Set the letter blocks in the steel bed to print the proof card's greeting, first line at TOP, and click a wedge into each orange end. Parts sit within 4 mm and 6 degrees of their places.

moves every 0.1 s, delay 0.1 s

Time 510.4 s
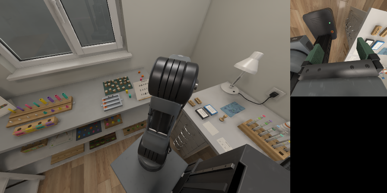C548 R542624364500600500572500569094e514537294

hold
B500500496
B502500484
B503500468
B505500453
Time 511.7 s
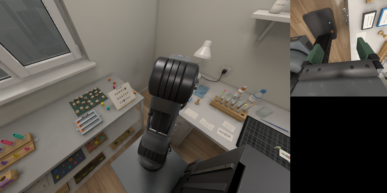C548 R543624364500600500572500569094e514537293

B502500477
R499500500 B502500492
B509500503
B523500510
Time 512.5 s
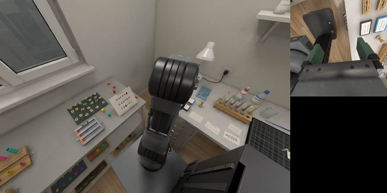C548 R542624364500600500572500569094e516537291

B554501517
B548501516
B538500512
B524500507
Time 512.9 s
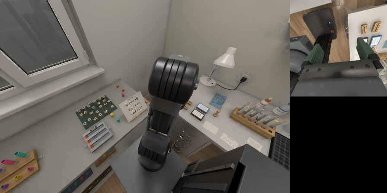C548 R542624364500600500572500569094e516537292

B510500504
hold
hold
hold
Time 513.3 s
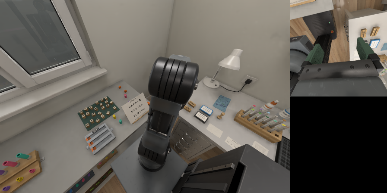C548 R542624364500600500572500569094e514537294

hold
R493501501500500500460
R484502503500500500460
R471504506500501500460
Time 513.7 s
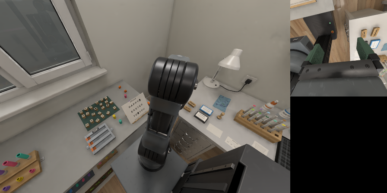C548 R540625365500600500572500569094e513537294

R461507508
R452510510500501500460
R447512511500501500460
R445513511500501501460
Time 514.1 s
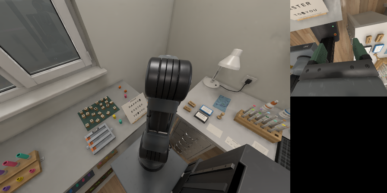C548 R522628369501600500574499568069e511537295

R445514511500501501465
R445515511
R445515511500501501500
R444515511
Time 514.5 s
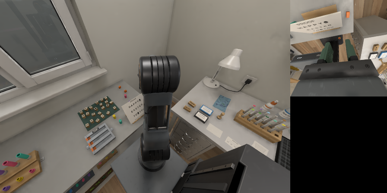C548 R497634373501600500574500567033e506538301

R444515511500501501500
R445516511
R445517510500501500500
R445518510
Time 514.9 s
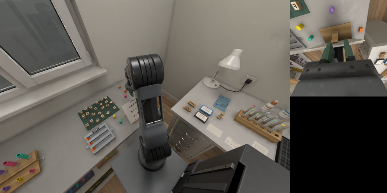C548 R472641378501600499575500566030e497543310

R445519510501501501500
R446520510501502501500
R446521510
R446521510500501501500
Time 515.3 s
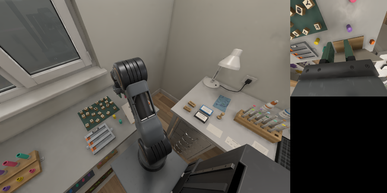C548 R448650382501600500577499564030e485551320

R446521509500501501500
R446521509500501501500
R447521509
R454518508500501501500
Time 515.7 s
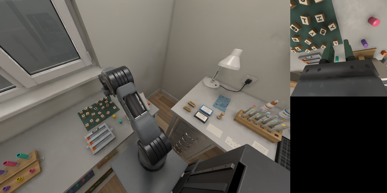C548 R424659385500600500578500563030e471564327

R463514506
R475510505
R485506504
R494503502
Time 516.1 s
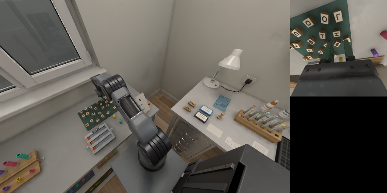C548 R410665387500600499578500562030e462577330

R499501500
hold
hold
R499506501500501499500
R498513501
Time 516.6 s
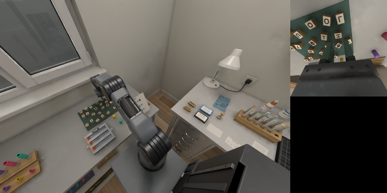C548 R409665388500600500578501562030e461579331

R498521501
R499524501
R499521501501501500500
R500515500
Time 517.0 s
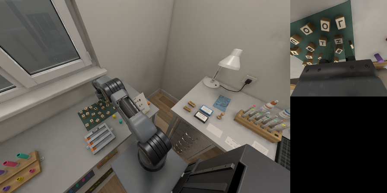C548 R408674388501600500579500562030e459585333

R500512500
R500510500500500500489
R500507500
R500503500
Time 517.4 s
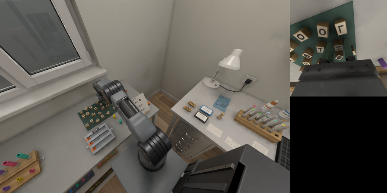C548 R408680388501600500579499561030e458588333

hold
hold
hold
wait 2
R500493500
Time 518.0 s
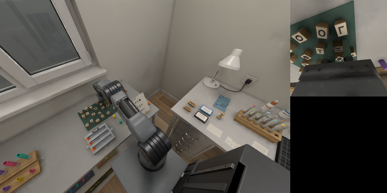C548 R408680388501600500579499561023e458588333

R500485500
R501479500
R501478499
R501482493499505500500
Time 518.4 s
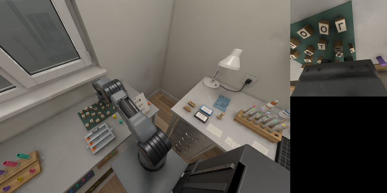C548 R408675388501600500579499561023e459585332

R502486484499511499500
R505491472499519499500
R507495462499526498500
R508498453498532497500
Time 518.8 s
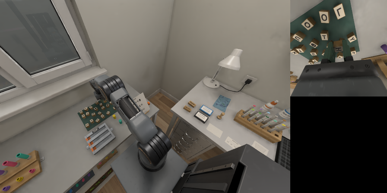C548 R409668381501600499589499546023e460576328

R509499447498536497500
R510500445499538496500
R510501445499539496500
R510504445499539496500
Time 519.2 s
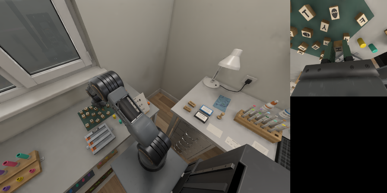C548 R413668359505600496600495495023e461564318

R510506446499538495500
R508507453500533495500
R506507462500527497500
R504505475500518498500
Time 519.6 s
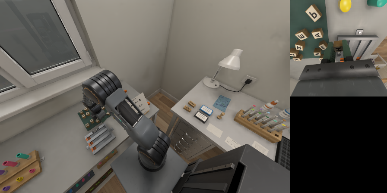C548 R418670335508599493581489443023e462557308

R503503485500511498500
R501502493
hold
hold
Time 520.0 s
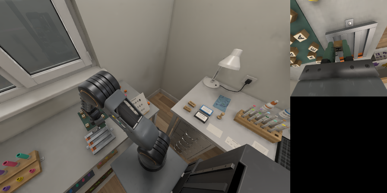C548 R419672327509599491568487428023e461556305

hold
hold
R500505500499500501500
R500509500
R501510500500500501500
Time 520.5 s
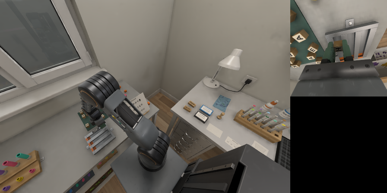C548 R419673327508599491568487428023e461556305

R500508500
R499506501
R499504501
R500502501
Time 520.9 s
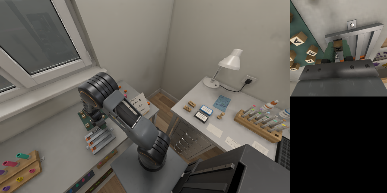C548 R419676328508599491569488428023e459558307

R499502501501500501500
R500503501503500503500
R501504501505500505500
R501505501506500505500
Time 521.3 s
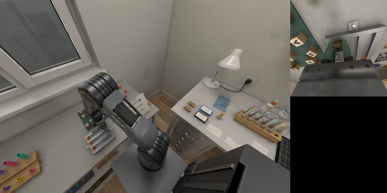C548 R419678328505600494569492428023e459559307

R501504500505500504500
R501502500
R501500500501500501500
hold
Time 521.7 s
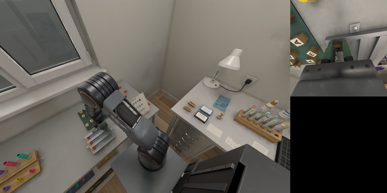C548 R420679328500600499569500428023e460557306

R500500500
R500500500500500500510
R500500500500500500507
hold
hold
